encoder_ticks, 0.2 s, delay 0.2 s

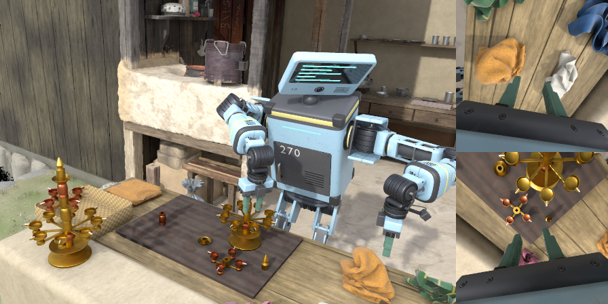R joints 129 -4 -123 64 125 -79 -2, 526 -2 271, -8 -12 -99, -84 54 0, 39. L joints 115 75 -100 105 91 -86 -52, 435 437 238, -1 0 -100, 99 14 -1, 43. Torso joints 469. Base. Camera 1558 531 900, -80 -50 -34, -54 84 5
3516,2007,646,2781,3473,1144,2026,39,3353,2899,912,3245,3081,1065,1459,43,469,0,0,2048

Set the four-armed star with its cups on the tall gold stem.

3490,2033,646,2775,3474,1148,2191,39,3355,2899,913,3245,3081,1064,1459,43,468,0,0,2048
